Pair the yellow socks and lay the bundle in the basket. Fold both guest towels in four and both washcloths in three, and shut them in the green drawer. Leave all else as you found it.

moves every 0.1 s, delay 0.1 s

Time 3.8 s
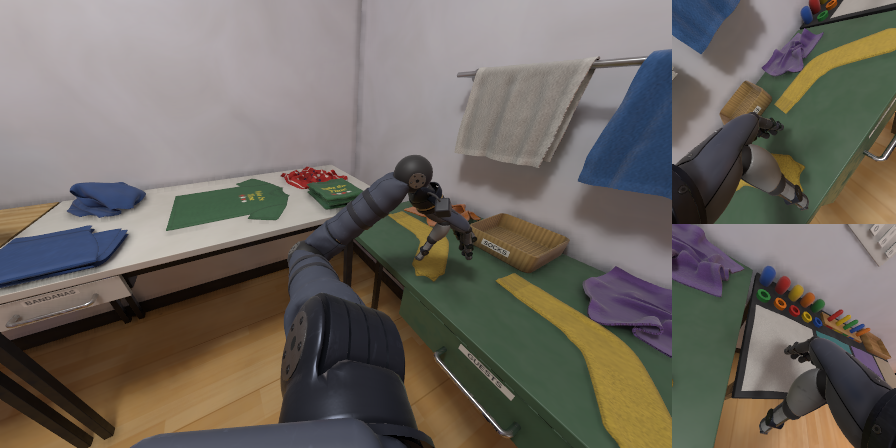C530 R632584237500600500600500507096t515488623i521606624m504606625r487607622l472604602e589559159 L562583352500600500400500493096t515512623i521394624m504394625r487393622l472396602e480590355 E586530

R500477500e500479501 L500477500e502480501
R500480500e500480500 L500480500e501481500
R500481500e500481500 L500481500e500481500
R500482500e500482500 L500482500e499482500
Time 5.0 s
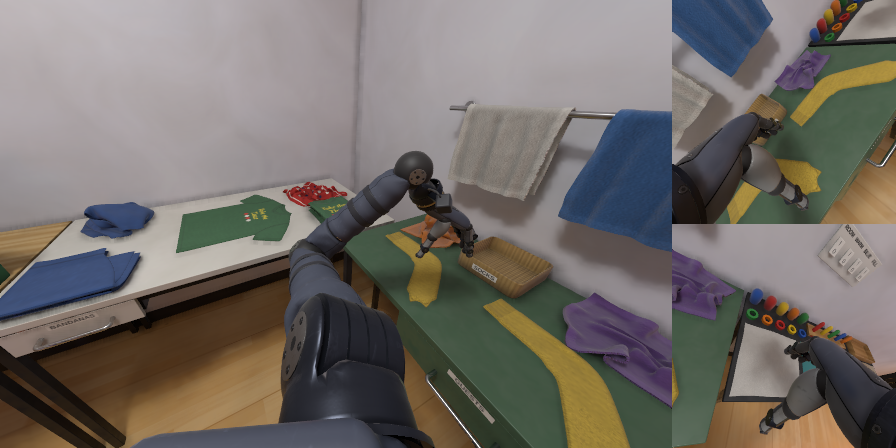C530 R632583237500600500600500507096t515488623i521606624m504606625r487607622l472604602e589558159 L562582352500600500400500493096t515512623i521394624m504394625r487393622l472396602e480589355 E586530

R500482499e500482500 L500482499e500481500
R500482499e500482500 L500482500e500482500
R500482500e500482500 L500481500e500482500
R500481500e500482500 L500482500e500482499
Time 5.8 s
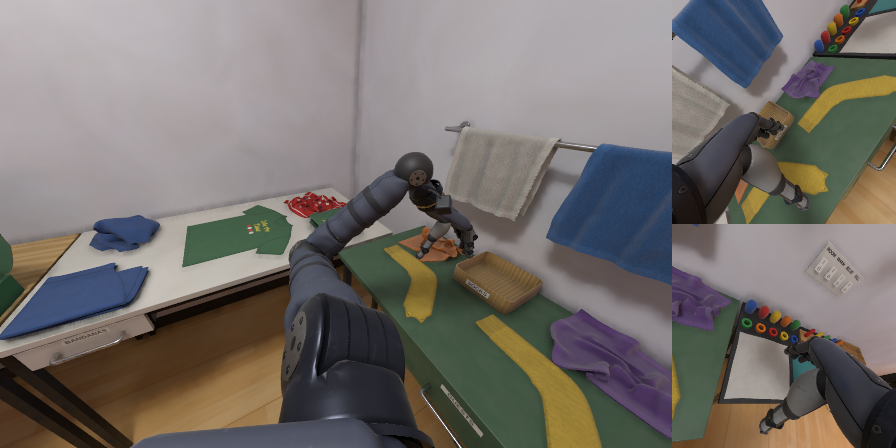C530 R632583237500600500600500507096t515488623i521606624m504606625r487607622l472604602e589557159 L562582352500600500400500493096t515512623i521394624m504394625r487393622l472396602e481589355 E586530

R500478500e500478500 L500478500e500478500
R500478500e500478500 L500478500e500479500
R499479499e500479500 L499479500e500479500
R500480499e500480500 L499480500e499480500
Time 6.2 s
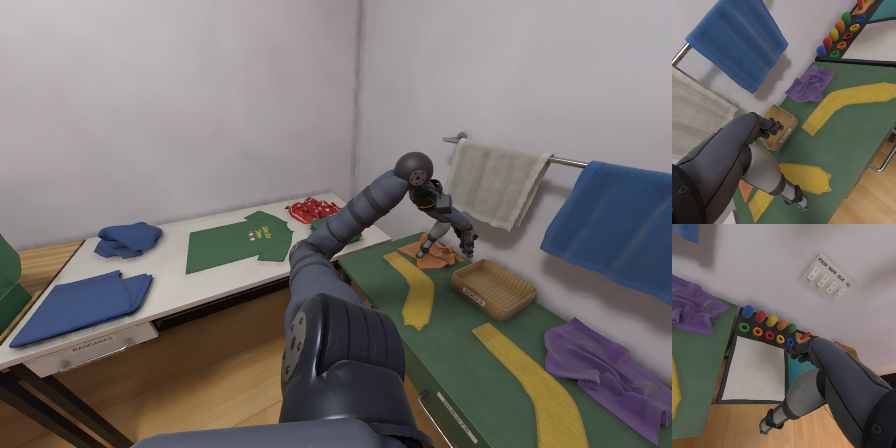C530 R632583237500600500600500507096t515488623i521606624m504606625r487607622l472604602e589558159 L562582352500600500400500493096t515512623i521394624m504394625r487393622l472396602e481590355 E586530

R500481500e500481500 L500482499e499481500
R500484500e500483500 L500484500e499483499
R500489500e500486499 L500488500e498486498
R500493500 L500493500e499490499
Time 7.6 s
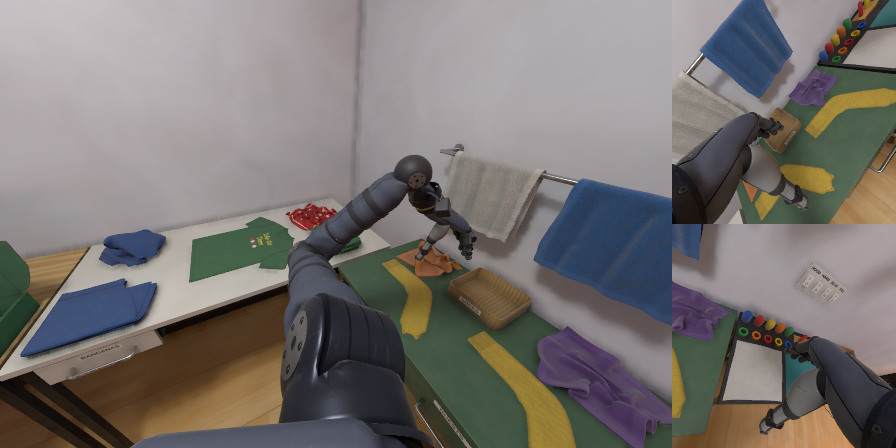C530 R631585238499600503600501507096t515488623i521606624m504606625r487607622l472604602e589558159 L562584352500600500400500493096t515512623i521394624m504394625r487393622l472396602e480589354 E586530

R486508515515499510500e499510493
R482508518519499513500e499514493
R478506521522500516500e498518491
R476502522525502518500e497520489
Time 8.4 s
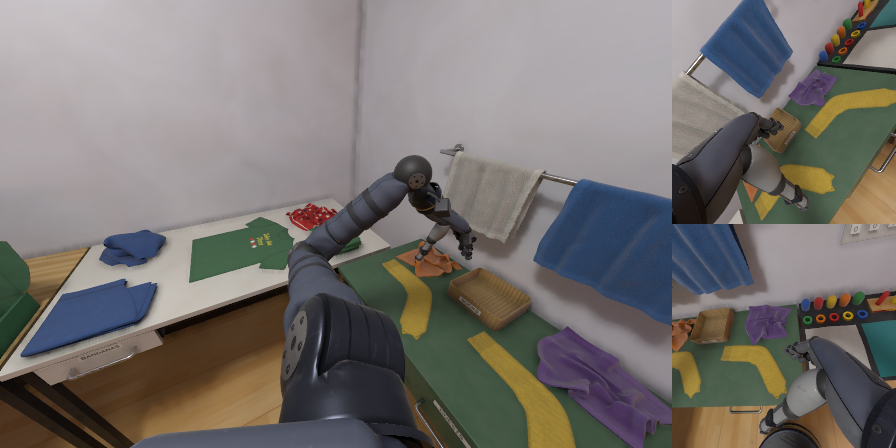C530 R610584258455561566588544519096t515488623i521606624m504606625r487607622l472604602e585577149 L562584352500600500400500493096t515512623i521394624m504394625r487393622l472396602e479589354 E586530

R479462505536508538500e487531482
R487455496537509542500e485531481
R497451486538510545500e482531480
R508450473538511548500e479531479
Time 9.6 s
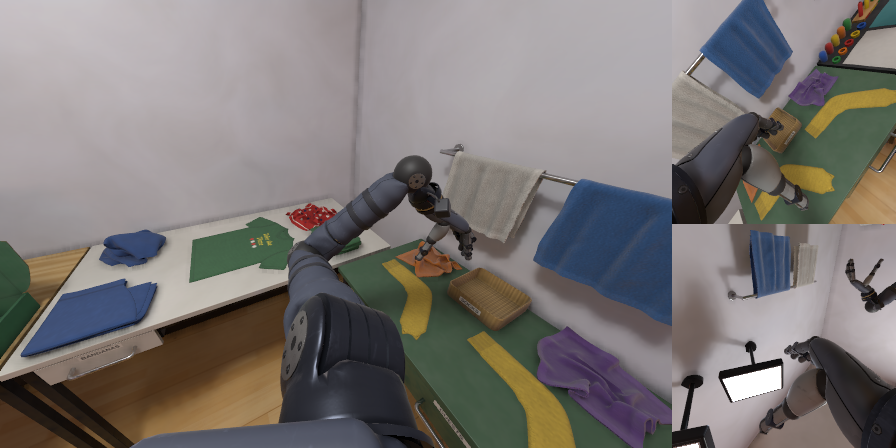C530 R634545211569430518486511598096t515488623i521606624m504606625r487607622l472604602e557609123 L562584352500600500400500493096t515512623i521394624m504394625r487393622l472396602e479589354 E586530

R518558437537507552500e465512482
R506562444535508551500e466507482
R495560452533509548500
R485554460530510543500
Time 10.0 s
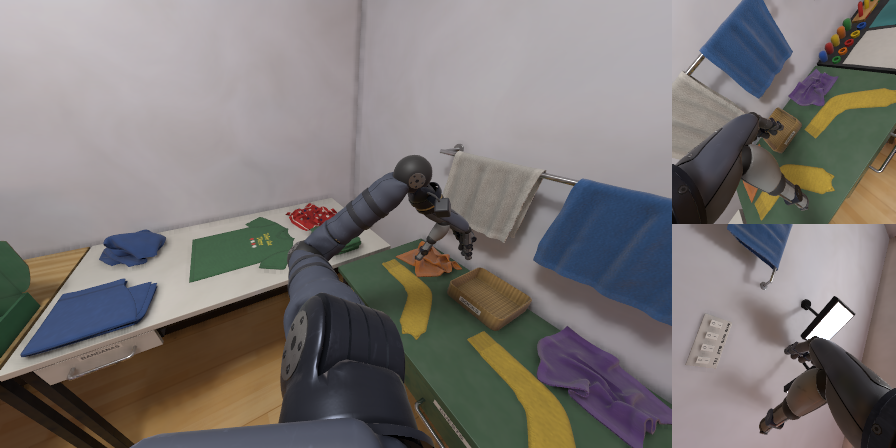C530 R643571182599502488511453588096t515488623i521606624m504606625r487607622l472604602e541613114 L562584352500600500400500493096t515512623i521394624m504394625r487393622l472396602e479589355 E586530

R477545467526511539500
R471537473522511536500
R467530479518510533500
R464525484515510530500
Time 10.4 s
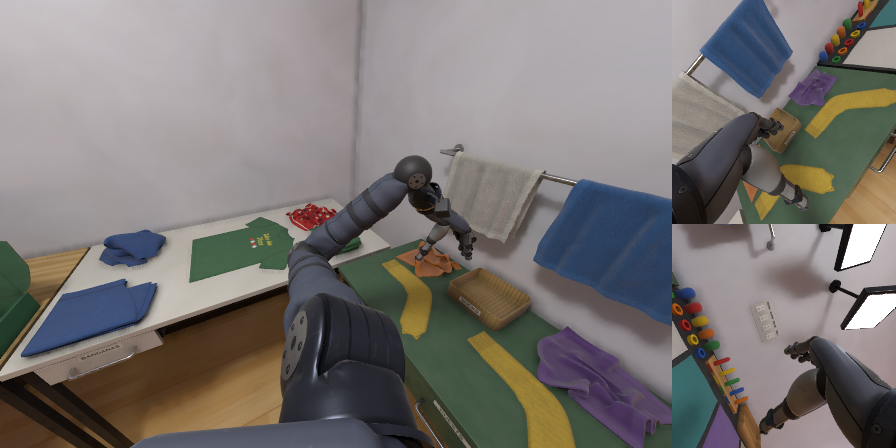C530 R633595166576564489556443560096t515488623i521606624m504606625r487607622l472604602e531611107 L562584352500600500400500493096t515512623i521394624m504394625r487393622l472396602e479589355 E586530

R462521488513509527500
R461518490510509525500e489493491
R462515492507508523500e492493493
R464512494505507521500e493492493
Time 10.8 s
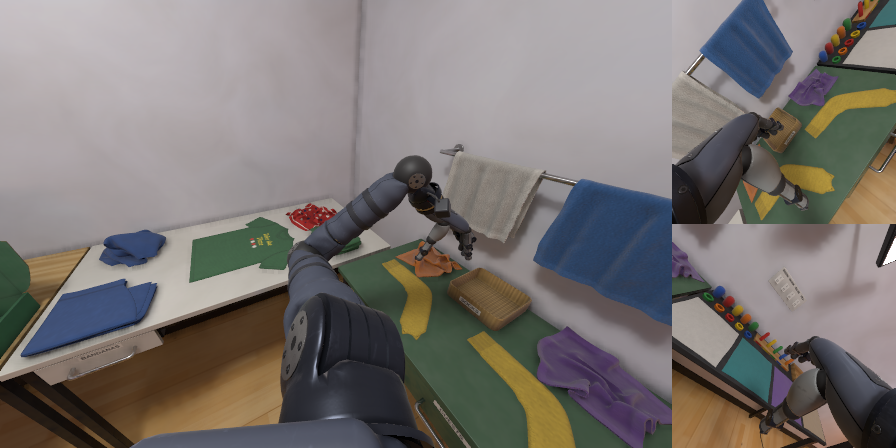C530 R615606161542591496584463540096t515488623i521606624m504606625r487607622l472604602e524607101 L562584352500600500400500493096t515512623i521394624m504394625r487393622l472396602e480589355 E586530

R467510494504506519500
R470508495503505516500
R474506495501505513500
R478504496500504511500
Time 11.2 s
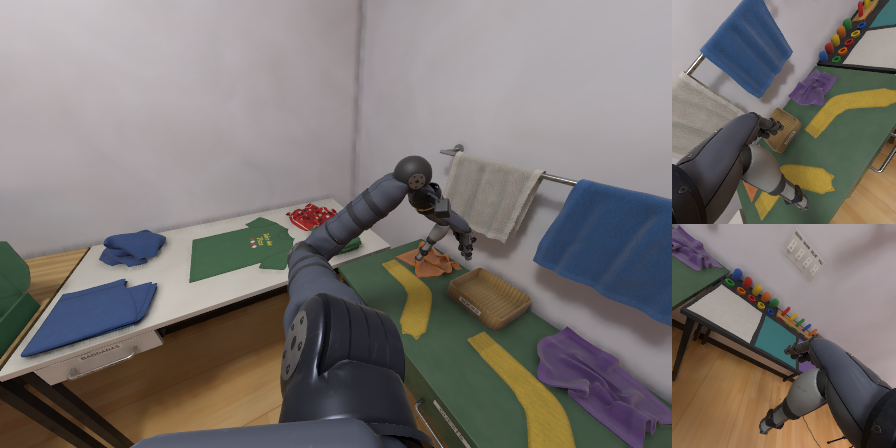C530 R599611158514599500595486529096t515488623i521606624m504606625r487607622l472604602e521604098 L562584352500600500400500493096t515512623i521394624m504394625r487393622l472396602e479589354 E586530

R483503497500503509500
R489502498500502506500
R494501499
R498500500500500501500
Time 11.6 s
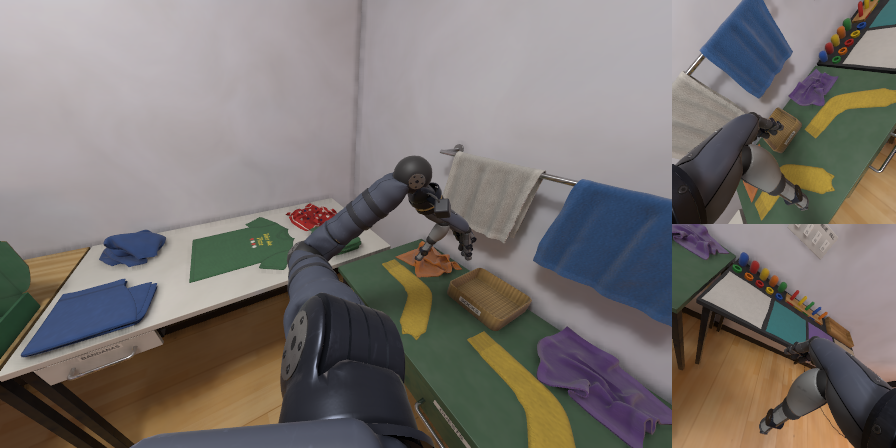C530 R590613157501600500597499524096t515488623i521606624m504606625r487607622l472604602e519601097 L562584352500600500400500493096t515512623i521394624m504394625r487393622l472396602e479589354 E586530

hold
hold
hold
B500500502
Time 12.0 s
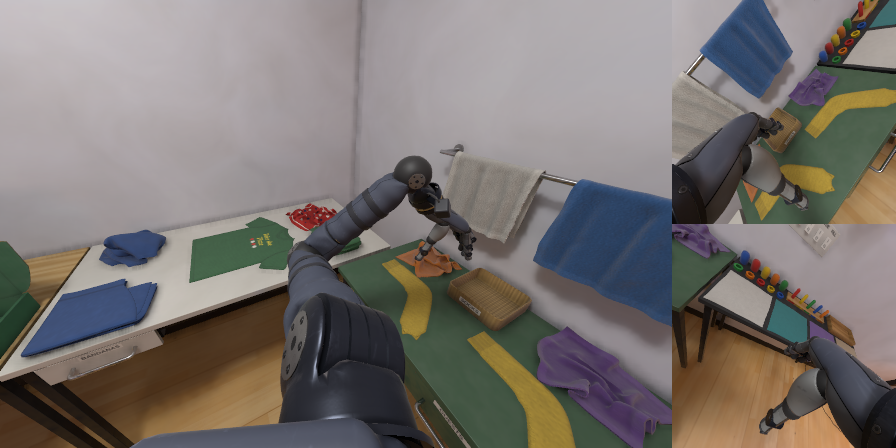C530 R590613157500600500597500524096t515488623i521606624m504606625r487607622l472604602e519601097 L562584352500600500400500493096t515512623i521394624m504394625r487393622l472396602e479589354 E586530

B500500506
B500500513
B500500521
B500500528
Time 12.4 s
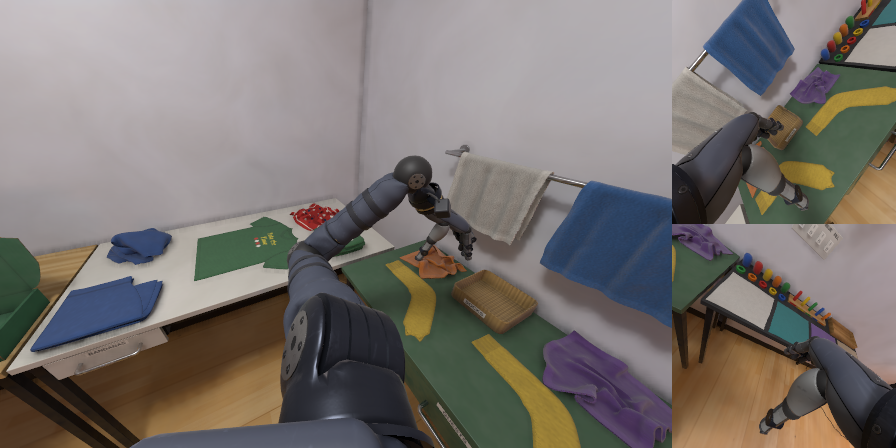C530 R590613157500600500597500524096t515488623i521606624m504606625r487607622l472604602e518601096 L562584352500600500400500493096t515512623i521394624m504394625r487393622l472396602e480589355 E586530

L499500501 B500500534
B500500540
B500500546
R500500501 B500500552
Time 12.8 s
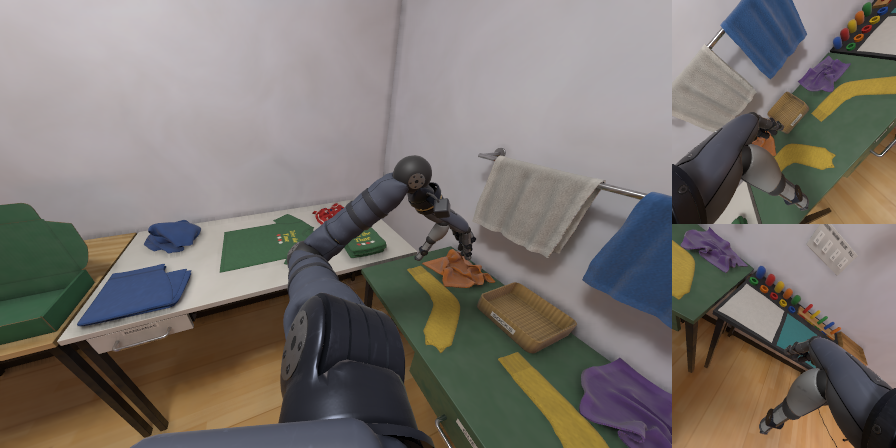C530 R590613157500600500597500524096t515488623i521606624m504606625r487607622l472604602e519601097 L562584352500600500400500493096t515512623i521394624m504394625r487393622l472396602e479589354 E586530

B500500557
L499500500 B500500561
B500500566
B500500570
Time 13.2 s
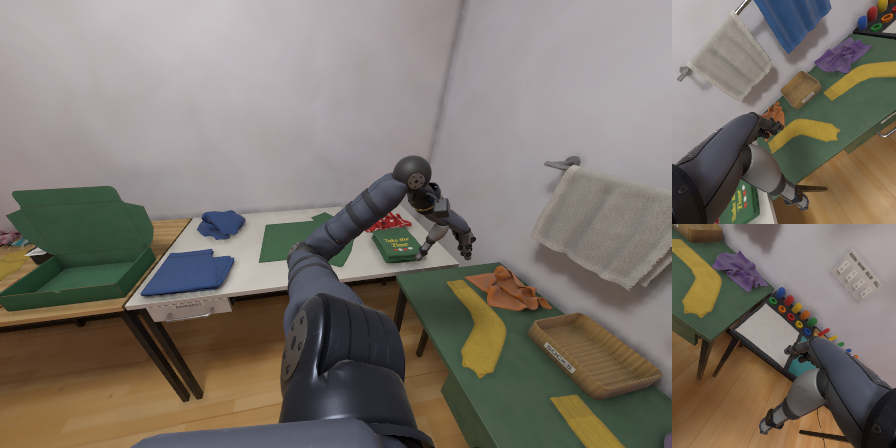C530 R590613157500600500597500524096t515488623i521606624m504606625r487607622l472604602e520601097 L561584352500600500400500493096t515512623i521394624m504394625r487393622l472396602e479590354 E586530

B500500573
B500500576
B500500579
L499500501 B500500580
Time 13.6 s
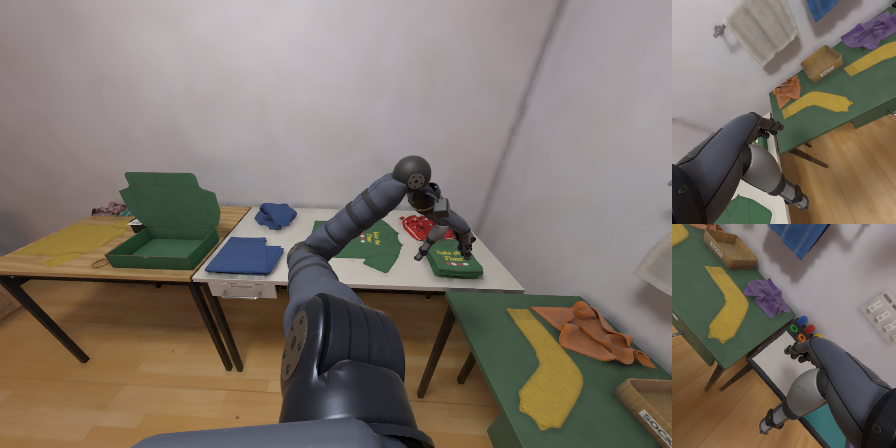C530 R590613157500600500597500524096t515488623i521606624m504606625r487607622l472604602e516601096 L561584352500600500400500493096t515512623i521394624m504394625r487393622l472396602e483590354 E586530

R500499501 B500500581
B500500582
R500500500 B500500583
B500500582
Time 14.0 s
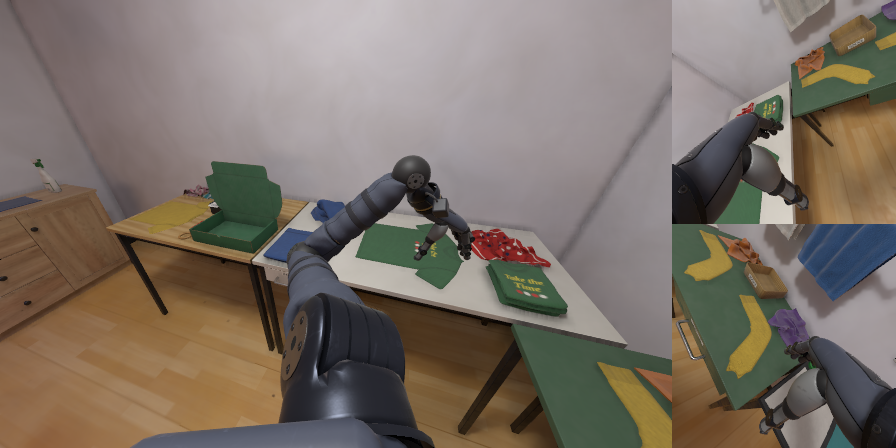C530 R590613157500600500597500524096t515488623i521606624m504606625r487607622l472604602e516601096 L561584352500600500400500493096t515512623i521394624m504394625r487393622l472396602e483590354 E586530

B500500581
B500500579
B500500577
B500500573
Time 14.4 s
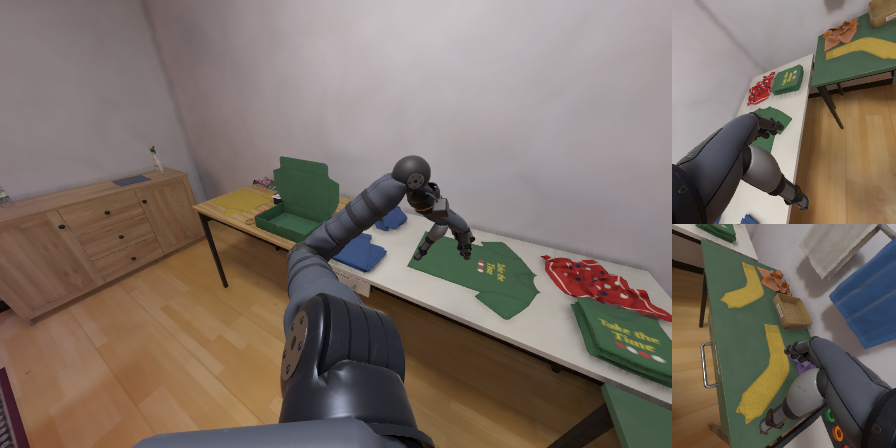C530 R590613157500600500597500524096t515488623i521606624m504606625r487607622l472604602e516601096 L561584352500600500400500493096t515512623i521394624m504394625r487393622l472396602e483590354 E586530

B500500570
R500500499 B500500566
L500499499 B500500562
B500500557
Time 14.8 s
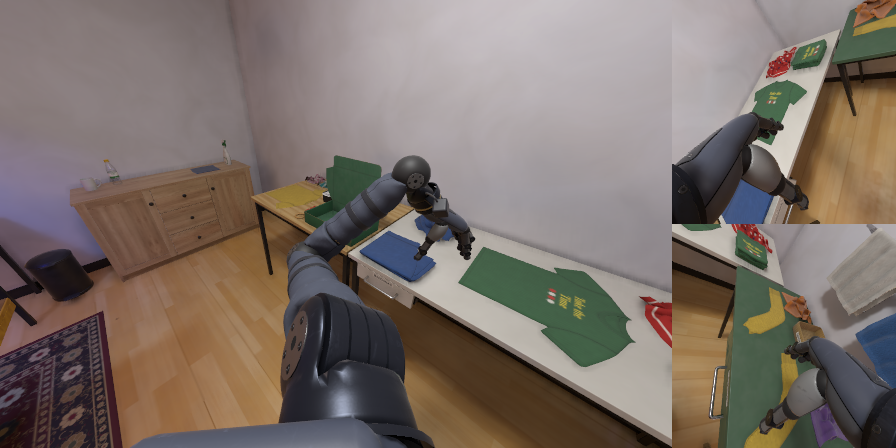C530 R590613157500600500597500524096t515488623i521606624m504606625r487607622l472604602e517601096 L561584352500600500400500493096t515512623i521394624m504394625r487393622l472396602e482590354 E586530

L501500499 B500500551
B500500546
B500500540
B500500534
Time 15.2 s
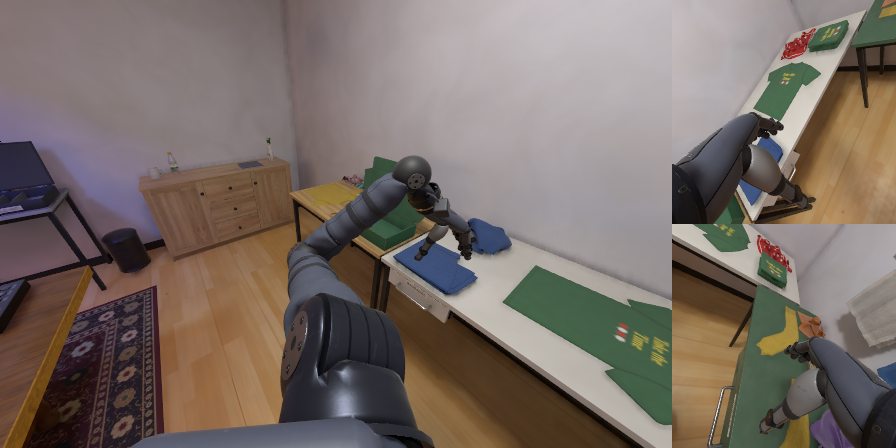C530 R590613157500600500597500524096t515488623i521606624m504606625r487607622l472604602e518601096 L561584352500600500400500493096t515512623i521394624m504394625r487393622l472396602e481590354 E586530

R499500499 B500500527
B500500520
B500500513
R500500499 L501500499 B500500507
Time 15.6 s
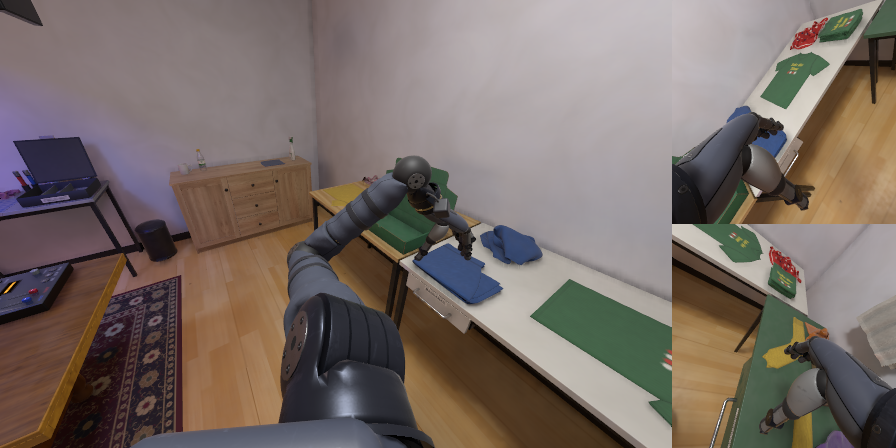C530 R590613157500600500597500524096t515488623i521606624m504606625r487607622l472604602e519601096 L561584352500600500400500493096t515512623i521394624m504394625r487393622l472396602e480590354 E586530

B503500502
B511500500
B523500499
B534500500
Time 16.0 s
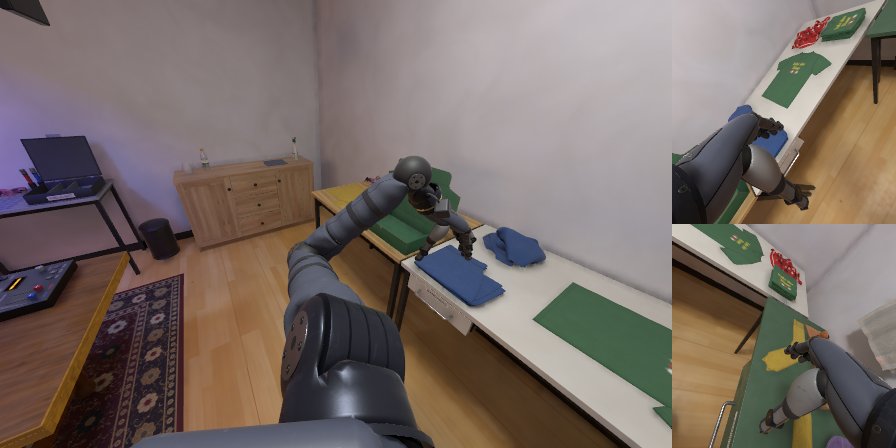C530 R591612157501600500597499524096t515488623i521606624m504606625r487607622l472604602e521601097 L562584352501600500400501493096t515512623i521394624m504394625r487393622l472396602e481590355 E586530

B543500500
B551500500
B558500500
B562500500
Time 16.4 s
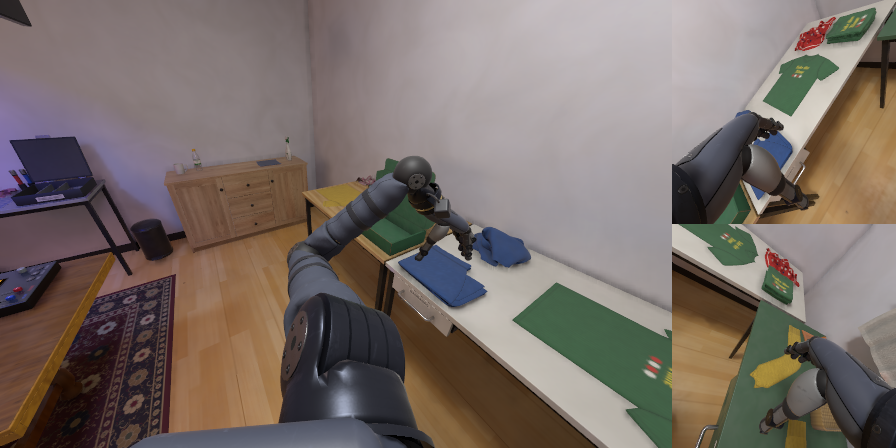C530 R590613157500600500597500524096t515488623i521606624m504606625r487607622l472604602e520601097 L562584352500600500400500493096t515512623i521394624m504394625r487393622l472396602e480589354 E586530

L502500500 B564500501
B564500501
B562500501
B559500500
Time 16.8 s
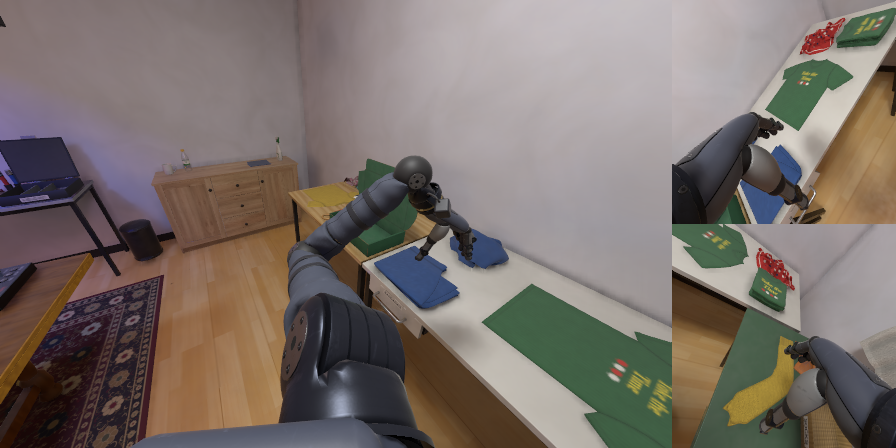C530 R590613157500600500597500524096t515488623i521606624m504606625r487607622l472604602e515601096 L562584352500600500400500493096t515512623i521394624m504394625r487393622l472396602e476589354 E586530

B553500500
B546500500
B537500500
B527500500
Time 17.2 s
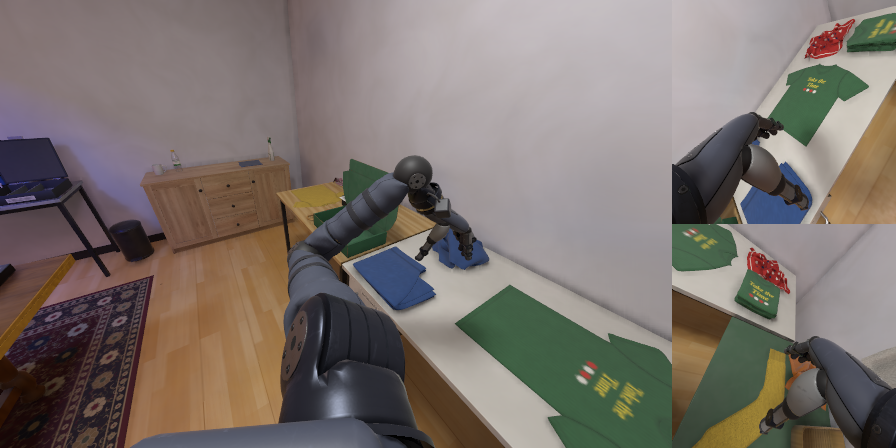C530 R590613157500600500597500524096t515488623i521606624m504606625r487607622l472604602e516601096 L562584352500600500400500493096t515512623i521394624m504394625r487393622l472396602e477589354 E586530

B515500500
hold
B500500494
B500500485
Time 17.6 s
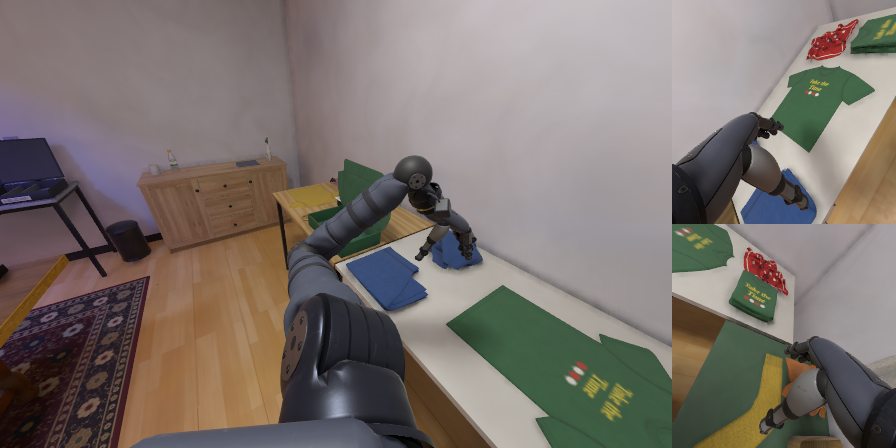C530 R590613157500600500597500524096t515488623i521606624m504606625r487607622l472604602e519601096 L562584352500600500400500493096t515512623i521394624m504394625r487393622l472396602e479589354 E586530

B500500475
R502501499 B500500467
L502500499 B500500459
B500500451
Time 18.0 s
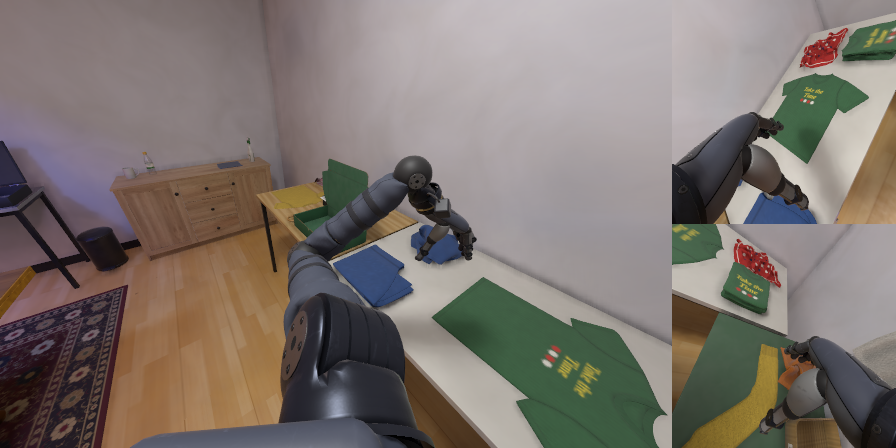C530 R590613157500600500597500524096t515488623i521606624m504606625r487607622l472604602e521601097 L562584352500600500400500493096t515512623i521394624m504394625r487393622l472396602e477589354 E586530

L499499499 B500500444
R499500499 B500500439
L502500499 B500500434
B500500429
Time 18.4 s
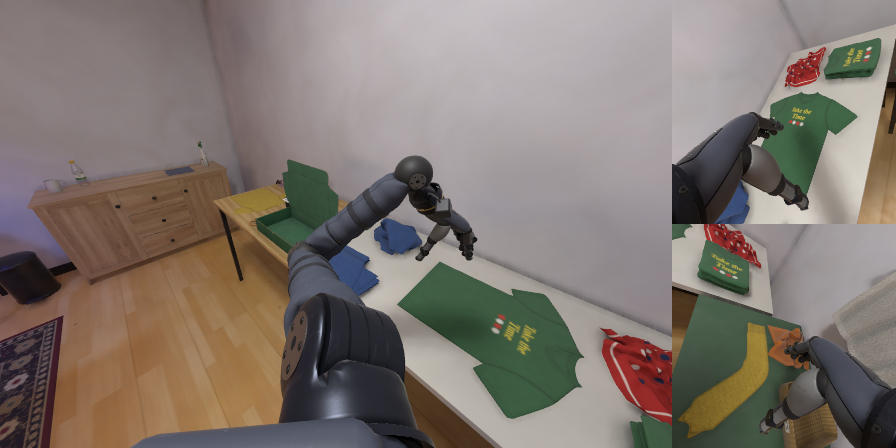C530 R590613156500600500597500524096t515488623i521606624m504606625r487607622l472604602e522601097 L562584352500600500400500493096t515512623i521394624m504394625r487393622l472396602e476589354 E586530

B500500424
B500500422
B500500421
B500500420
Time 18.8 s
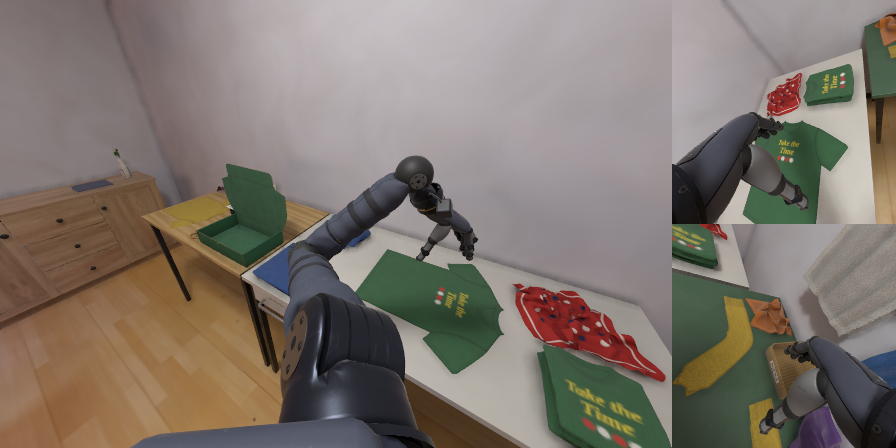C530 R590613157500600500597500524096t515488623i521606624m504606625r487607622l472604602e523601097 L562584352500600500400500493096t515512623i521394624m504394625r487393622l472396602e476589355 E586530

B500500421
B500500422
B500500425
B500500429
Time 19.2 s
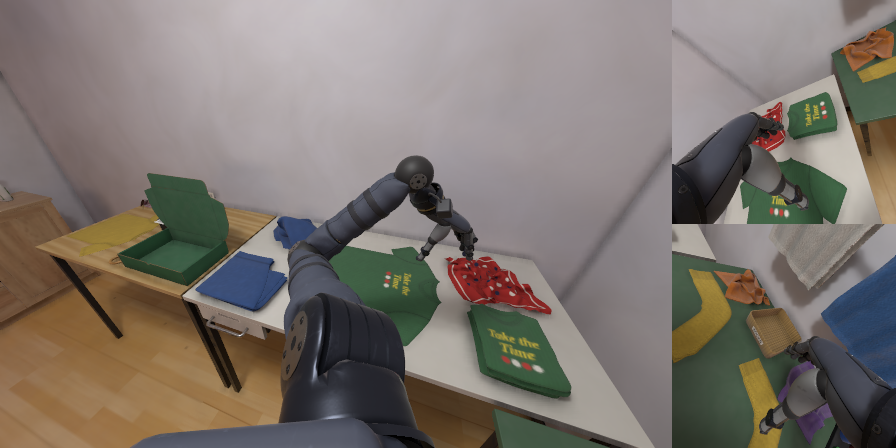C530 R590613157500600500597500524096t515488623i521606624m504606625r487607622l472604602e519601096 L562584352500600500400500493096t515512623i521394624m504394625r487393622l472396602e480589355 E586530

B500500434
B500500439
B500500445
L499500501 B500500452
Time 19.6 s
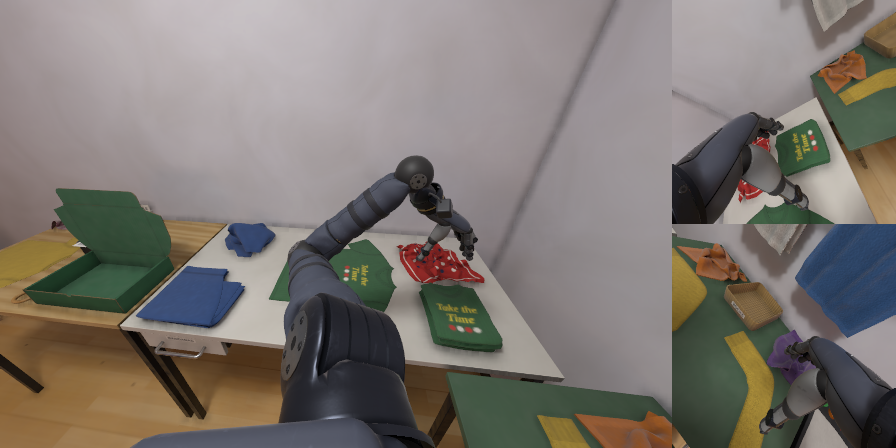C530 R590613157500600500597500524096t515488623i521606624m504606625r487607622l472604602e521601097 L562584352500600500400500493096t515512623i521394624m504394625r487393622l472396602e477589355 E586530

B500500460
B500500468
R500500501 B500500477
L499500500 B500500486
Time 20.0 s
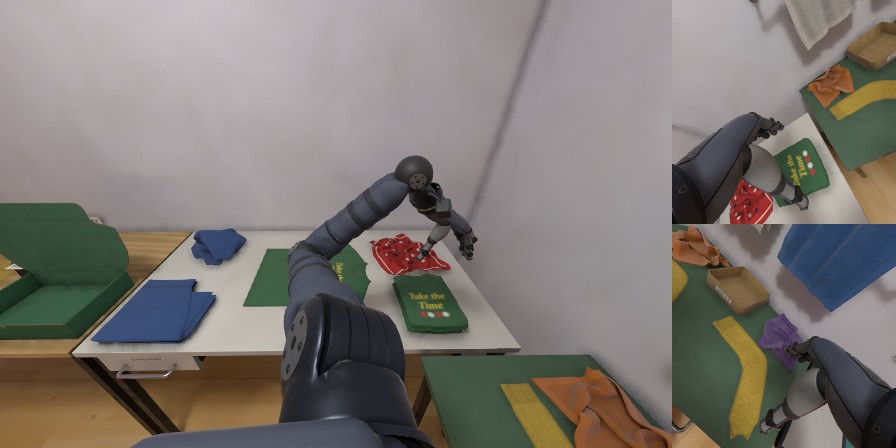C530 R590613157500600500597500524096t515488623i521606624m504606625r487607622l472604602e520601097 L562584352500600500400500493096t515512623i521394624m504394625r487393622l472396602e478589355 E586530

R501500501 L498500501
L499500501
hold
hold
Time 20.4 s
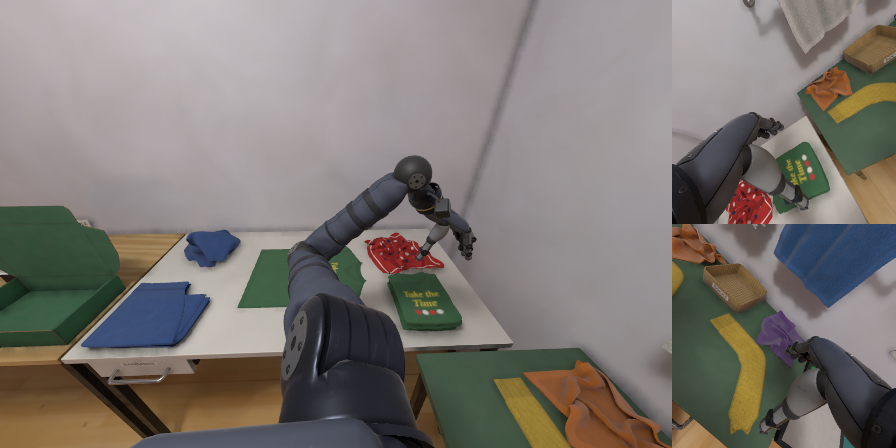C530 R590613157500600500597500524096t515488623i521606624m504606625r487607622l472604602e519601096 L562584352500600500400500493096t515512623i521394624m504394625r487393622l472396602e480589354 E586530

hold
E498500
E486504
E462510
E432517
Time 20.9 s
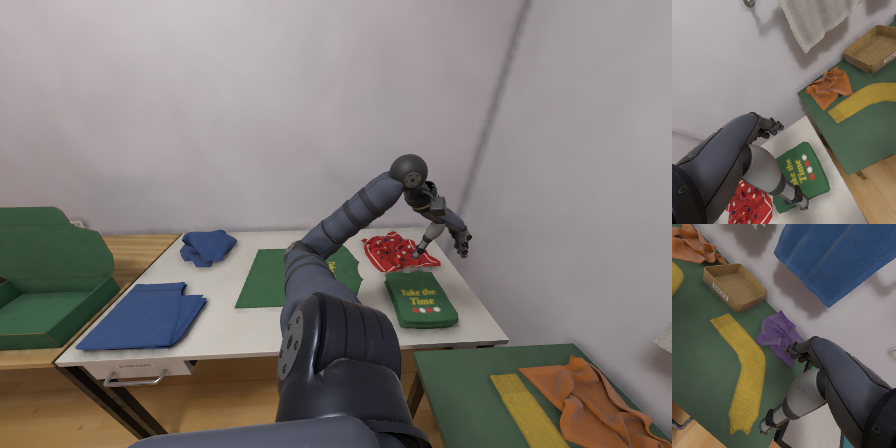C530 R592613160500600500596500527096t515488623i521606624m504606625r487607622l472604602e523601097 L558584354500600500401500490096t515512623i521394624m504394625r487393622l472396602e475589354 E584530

E401525
E376532
E357537
E346539
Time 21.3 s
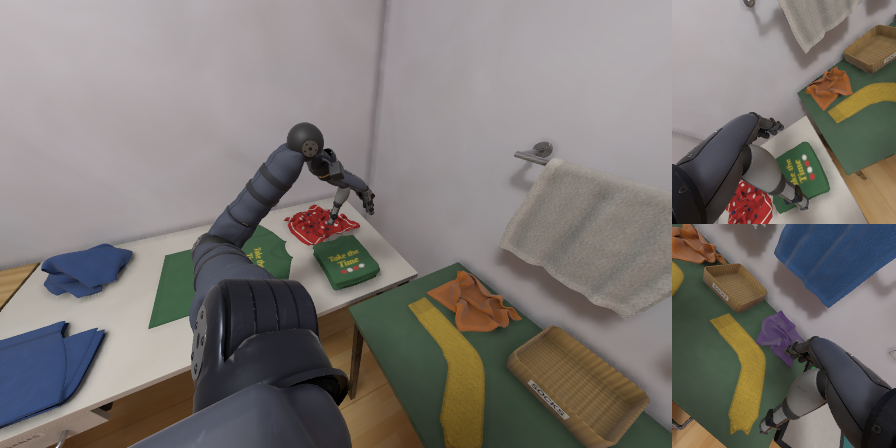C537 R610610207500600500575500566096t515488623i521606624m504606625r487607622l472604602e574598121 L496581368500600500414500448096t515512623i521394624m504394625r487393622l472396602e422586333 E559537

E344540
E351538
E367534
E390528
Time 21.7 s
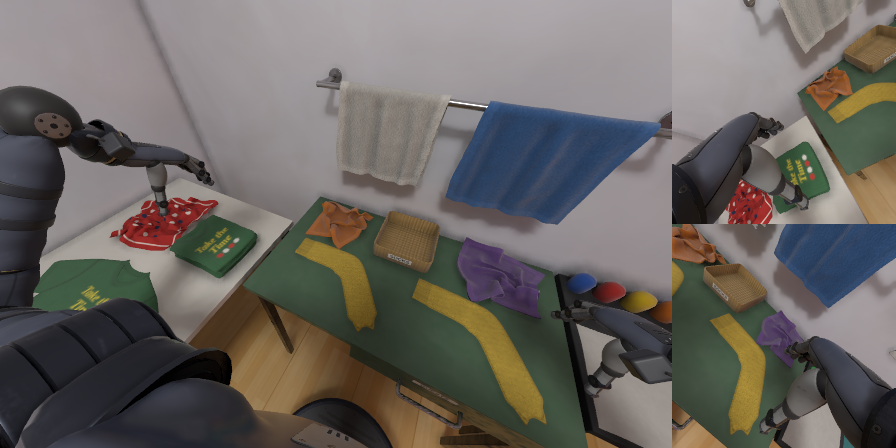C547 R596605283500600500518500598096t515488623i521606624m504606625r487607622l472604602e622593193 L406576337500600500466500406096t515512623i521394624m504394625r487393622l472396602e370582263 E520547

E420520
E453512
hold
hold
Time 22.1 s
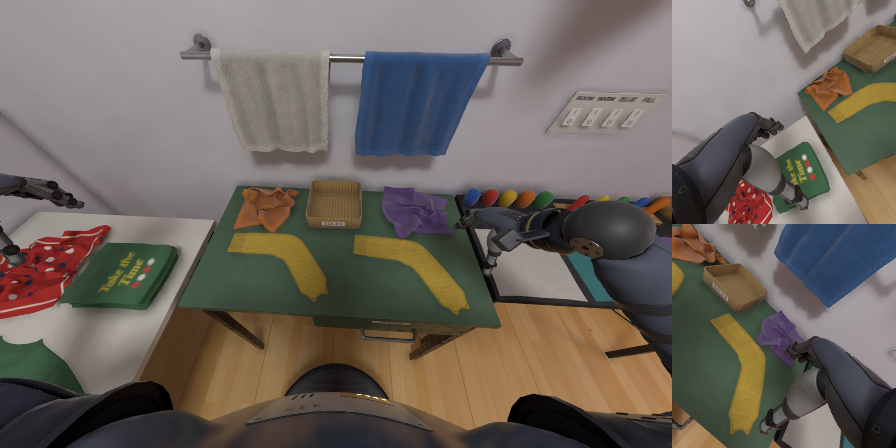C552 R571603313500600500484500599096t515488623i521606624m504606625r487607622l472604602e626591238 L374574301500600500499500400096t515512623i521394624m504394625r487393622l472396602e365580219 E501552

hold
hold
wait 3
Le501505505
Le502510510
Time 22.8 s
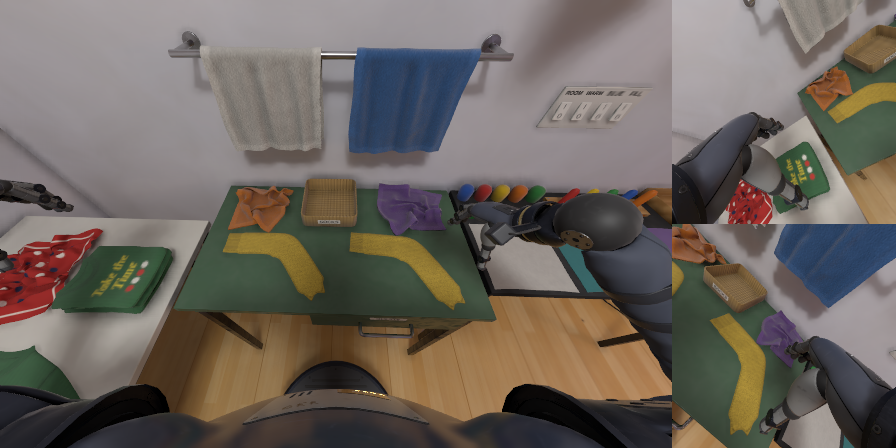C552 R570603315500600500482500598096t515488623i521606624m504606625r487607622l472604602e625591240 L373574299500600500501500400096t515512623i521394624m504394625r487393622l472396602e365580217 E500552

Le503512512
Le504512513
Le504512514
R499501500t500507501i500493501m500492500r500493500l500495503 L501501501t500493501i500507501m500508500r500508500l500505503
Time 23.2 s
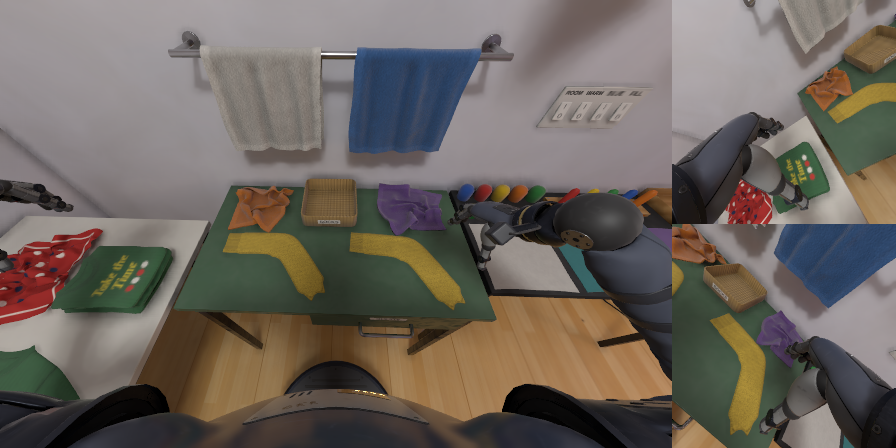C552 R570603315500600500482500598096t515488623i521606624m504606625r487607622l472604602e625591240 L373574299500600500501500400096t515512623i521394624m504394625r487393622l472396602e367585222 E500552

R498502501t500512501i500488501m500488500r500488500l500491505 L501503502500501500500t500489501i500512501m500512500r500512500l500509505
R496504502500499500500t500512501i500486501m500488500r500488500l501491504 L503505505500503500500t500488501i500514501m500512500r500512500l500509504
R492507504500498500500t500512500i500489500m500488500r500488500l501490504 L505509509500506500500t500488500i500511500m500512500r500512500l501510504
R488511506500498500500t500512500i500489500m500488500r500488500l500492503 L507513513500508500500t500488500i500511500m500512500r500512500l501508503
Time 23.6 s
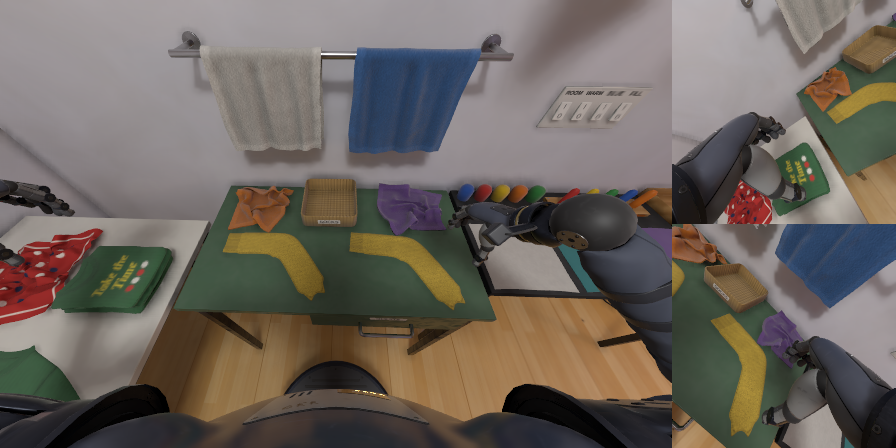C552 R569604315500600500481500598080t515499624i521594626m504595625r488596622l472596606e625592241 L374576300500600500498500400081t515502624i521406626m504405625r488404622l472404607e367586224 E500552

R484514507500497500500t500504500i500499500m500499500r500494500 L509517517500510500500t500496500i500501500m500501500r500506500
R481516508500497500500t500515500i500493500m500496500r500495500l500494501 L511521520500512500500t500485500i500507500m500504500r500505500l500506501
R478519509500497500500t500502500i500499500m500499500r500497500 L513524522501514500500t500499500i500500499m500501500
R475520508500496500500t501514499i500492500m500494500 L514525523501515500500t501487499i500508499m500506499
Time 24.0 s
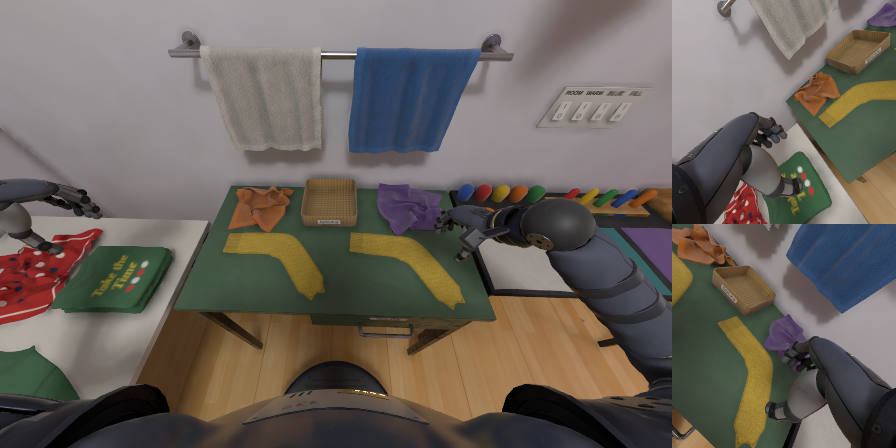C552 R561611319500600500477500597057t515513625i521584626m504587625r488585622l472586610e620598247 L378584309500600499480499402057t515487625i521416626m504414625r488415622l473414610e367586226 E500552

R473519507500495500500t500497500i500499500m500497500 L513525523500515500500t500503500i500501500m500502500
R473517506500496500500 L513525522500515500500m500502500
R473516505501496500500 L514525522501515499500e495490508
R472516504501496501500 L514524521501515499500i500499500
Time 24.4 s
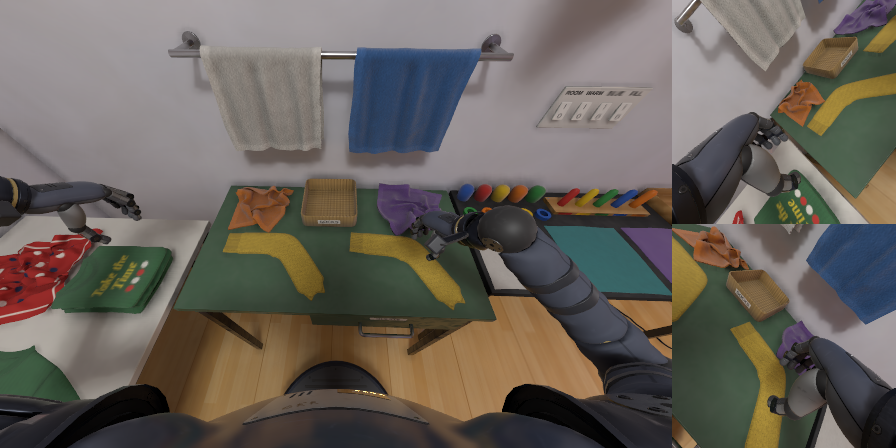C552 R550618321500600499471501596053t515514625i521581626m504583625r488583622l472585610e614604252 L384594318500600499461499408054t515487625i521419625m504417625r488417622l473415610e366584228 E500552

R471515503500496501500 L514523520501515500500
R470514502500496500500 L513523519501514500500
R470513502500496500500 L513523518501514500500
R469512500500496500500 L513523518500514500500
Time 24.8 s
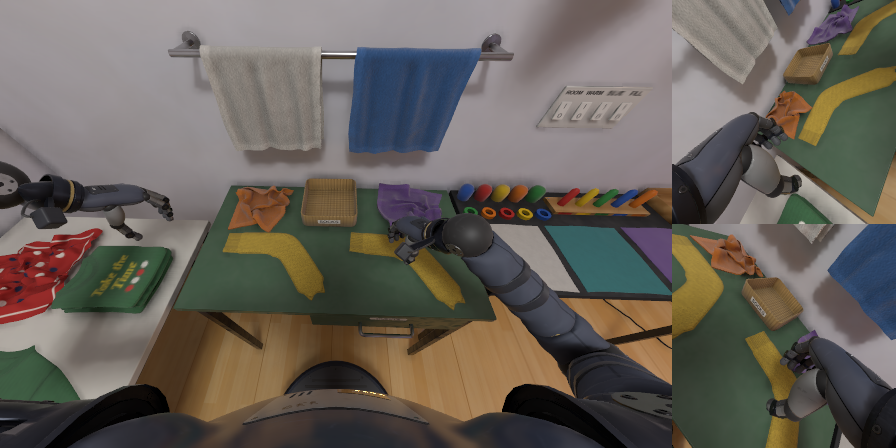C552 R537625323500600500465500594055t515512625i521582626m504583625r488583622l472585610e605611257 L390605327500600500441500419056t515489625i521418625m504417625r488417622l473415610e364578234 E500552

R468511499500496500500 L513522518500514500500
R468511499500496500500 L513522518501514499500
R467511498500496500500 L513522517501514499500
R466511497500496501500 L514522516500514500500
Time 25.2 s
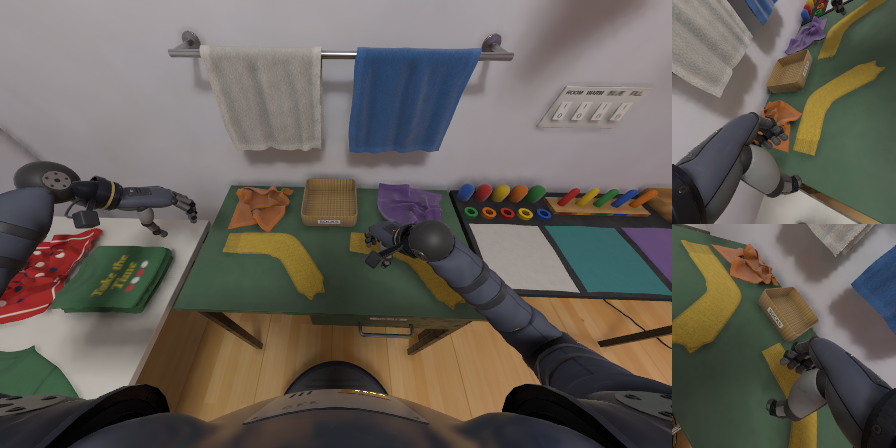C552 R523630323500600500459501591055t515512625i521582626m504583625r488583622l472585610e595616261 L395615335500600500425500434056t515489625i521418625m504417625r488417622l472415610e366582245 E500552

R465510496500496501500 L513521515500513501500
R464509495501496500500 L513521515501513500500
R464509494501496500500 L513521515501514500500
R463509493500496500500 L512521514500514500500
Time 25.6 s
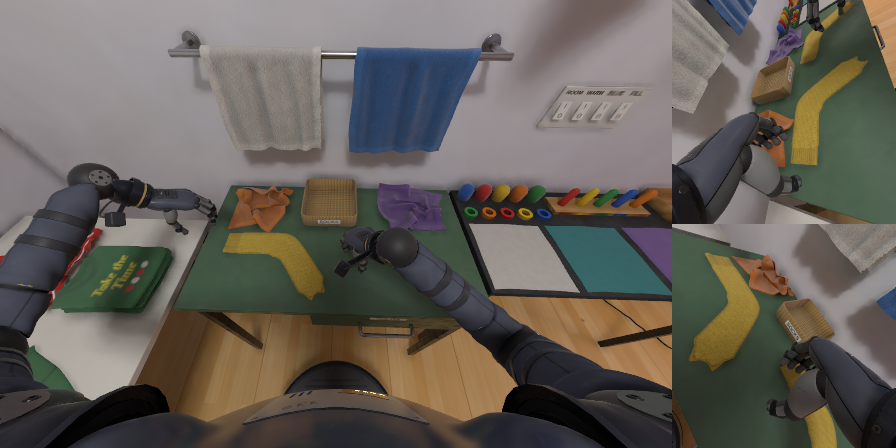C552 R507635321500600500454500589055t515512625i521582626m504583625r488583622l472585610e583621265 L401625342500600500413500451056t515489625i521418625m504417625r488417622l472415610e373590256 E500552

R462507493500496500500 L512520513500513500500
R463506493500496501500 L512519512500513500500
R466506492500497501500 L511516511500512500500
R471505492500497500500 L510513509500510500500
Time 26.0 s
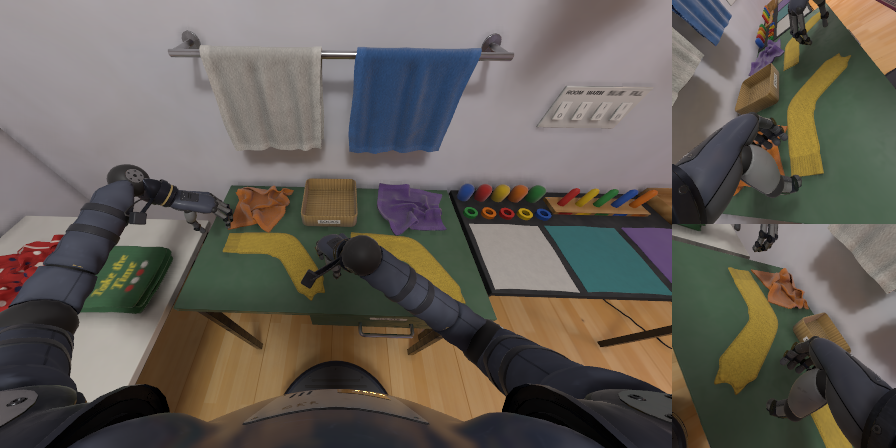C552 R491638318500600500448500586055t515512625i521582626m504583625r488583622l472585610e571623267 L407634348500600500404500471056t515489625i521418625m504417625r488417622l472415610e381594267 E500552

R477503493 L508511506501508500500
R483501495500498500500 L505508504501506501500
R489501497 L503505502500504501500
R494500498 L502502502
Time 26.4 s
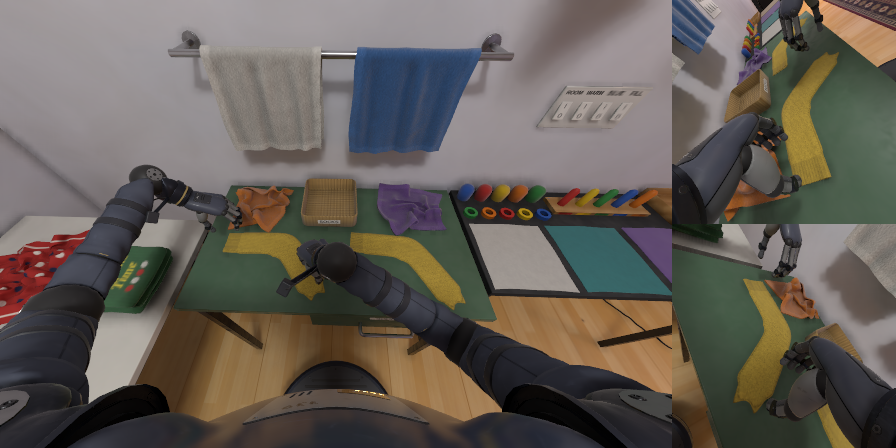C552 R480640315500600500445500584055t515512625i521582626m504583625r488583622l472585610e562624268 L410639351500600500401500484056t515489625i521418625m504417625r488417622l472415610e386595273 E500552

R498500499 L501501501
hold
hold
hold
R499503500 L501502499500501500500
